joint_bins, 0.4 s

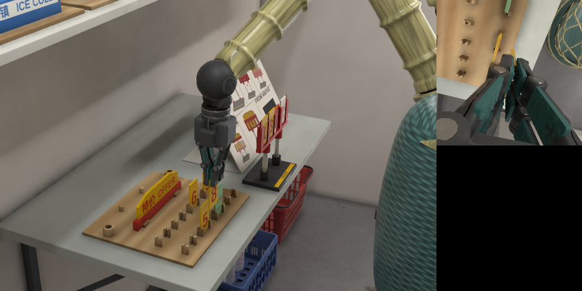R joints 146 4 53 110 -35 -55 155, 549 156 175, 1 1 -100, -100 -6 -1, 3. Torso joints 499. Base. Camera -29 1239 866, 42 -79 -45, -88 -47 2

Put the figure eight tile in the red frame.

141 161 120 140 124 112 112 0 128 128 128 128
